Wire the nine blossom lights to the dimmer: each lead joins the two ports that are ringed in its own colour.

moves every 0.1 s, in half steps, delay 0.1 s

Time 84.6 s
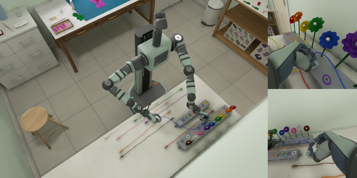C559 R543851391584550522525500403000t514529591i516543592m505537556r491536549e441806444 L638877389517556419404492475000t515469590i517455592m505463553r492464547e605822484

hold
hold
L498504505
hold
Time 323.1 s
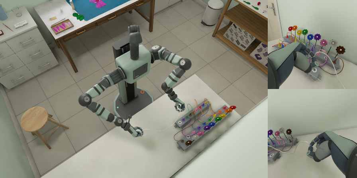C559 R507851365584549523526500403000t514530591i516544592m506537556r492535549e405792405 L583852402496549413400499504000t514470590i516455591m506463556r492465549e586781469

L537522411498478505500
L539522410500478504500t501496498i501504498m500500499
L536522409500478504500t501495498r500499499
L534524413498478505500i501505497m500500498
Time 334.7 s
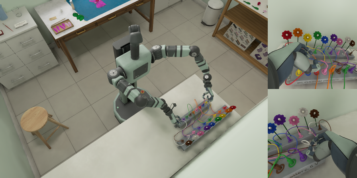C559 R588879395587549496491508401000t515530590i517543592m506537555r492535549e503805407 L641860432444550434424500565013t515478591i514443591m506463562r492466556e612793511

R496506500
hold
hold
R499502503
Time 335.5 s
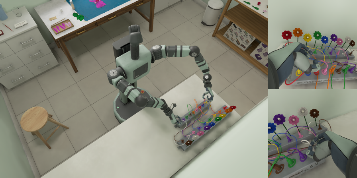C559 R588879395587548496491508401000t515530590i517543592m506537553r492536547e503805407 L641860432444550434424500565013t515478591i514443591m506463562r492466556e612793511

R495526507
R493530508
R495528507
R494528510
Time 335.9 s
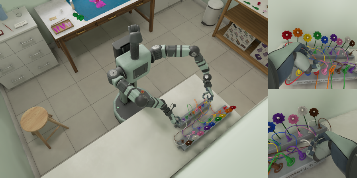C559 R588881395588547495490507401000t516530590i517544592m506537553r492536547e504807407 L641860432444550434424500565013t515478591i514443591m506463562r492466556e612793511

R494526510
R495518507
R496510505
R497504504
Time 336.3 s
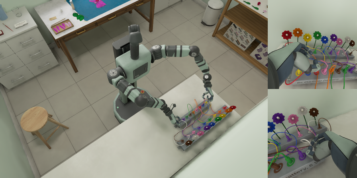C559 R588881395588548495490508401000t516531590i517544592m506537553r492536547e504807407 L641860432444550434424500565013t515478591i514443591m506463562r492466556e612793511

R496500502
R496498502
hold
hold
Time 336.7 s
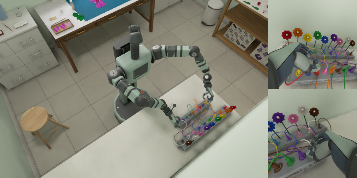C559 R588881395587549496491508401000t515530590i517544592m506537553r492536547e503806407 L641860432444550434424500565013t515478591i514443591m506463562r492466556e612793511

hold
R499502503e485524485
Re466546473
R496502502e460550471
R496504502e460552476
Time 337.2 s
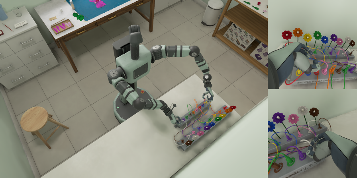C559 R588881395587549496491508401000t515531590i517544592m506537553r492536547e499811404 L641860432444550434424500565013t515478591i514443591m506463562r492466556e612793511

Re464552483
R496504502e465556489
Re468556494
Re470554500
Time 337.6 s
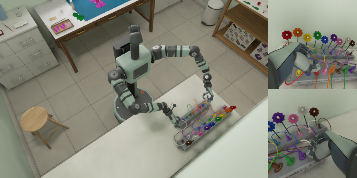C559 R588880395587549496490508401000t515531590i517544592m506537553r492536547e491822399 L641860432444550434424500565013t515478591i514443591m506463562r492466556e612793511

Re471556504
R496506502e475554508
Rt500507497m500500499e480552513
R496504502t500504498i500496497m500500501r500499501 L497496506
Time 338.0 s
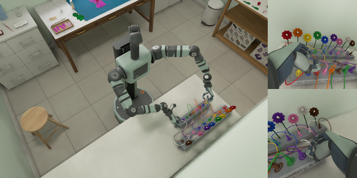C559 R588880395587548496491508401000t515531590i517544592m506537553r492536547e484833400 L641860432444550434424500565013t515478591i514443591m506463562r492466556e612793511

R496502502t499497500i499504499m500500505r500498505 L493492513
R492498502t499492501i499512500m500499509r500499506 L492490520
R488494502t499491502i498513500r500500506 L492488524
R479482502t500494500i498511500r500499504 L490484528
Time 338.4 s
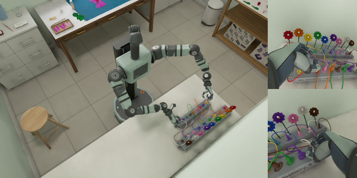C559 R588880395587549496491508401006t514526591i516551592m506536560r492535552e482836400 L640859435444550434424500565013t515478591i514443591m506463562r492466556e612791513

R466470504i499504500 L488480533
R457452509i499500500 L486480539
R455434514i500499500 L486480543
R455426526 L486478543
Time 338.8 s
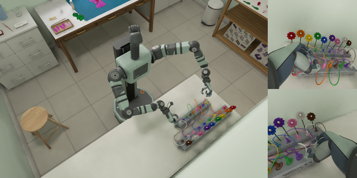C559 R580872397587549496491508401013t515522590i514558592m506536562r492534555e476834397 L638855443444550434424500564013t515478591i514443591m506463562r492466556e611786518

R453426536 L486478543
R444434545 L487480540
R434446550 L489482535
R426456552 L489484531
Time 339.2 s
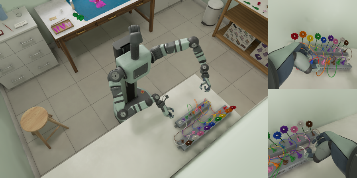C559 R569856405587549496491508401012t515522590i514557592m506536562r492534555e467838395 L636851452444550434424500564013t515478591i514443591m506463562r492466556e609780524

R425462550500500500500 L491486527
R436470542 L493490522
R453478531 L493492517
R474488516 L496494509
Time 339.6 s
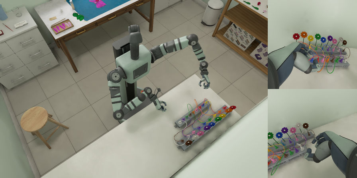C559 R554849415587549496491508401012t515522590i514557592m506536562r492534555e459843397 L635849457444550434424500565013t515478591i514443591m506463562r492466556e608777527

R489496506
hold
hold
hold
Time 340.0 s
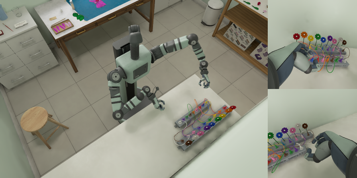C559 R552848416587549496491508401012t515522590i514557592m506536562r492534555e458843397 L635848458444550434424500565013t515478591i514443591m506463562r492466556e607777528

hold
hold
hold
hold
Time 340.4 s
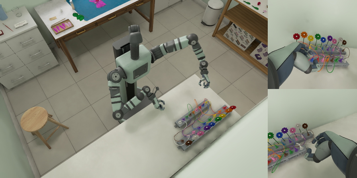C559 R552848416587549496491508401012t515522590i514557592m506536562r492534555e458843397 L635848458444550434424500565013t515478591i514443591m506463562r492466556e607777528

hold
hold
hold
hold
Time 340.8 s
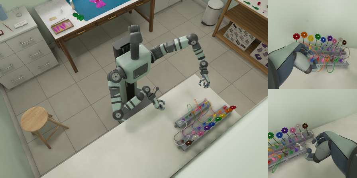C559 R552848416587549496491508401012t515522590i514557592m506536562r492534555e458843397 L635848458444550434424500565013t515478591i514443591m506463562r492466556e607777528

done
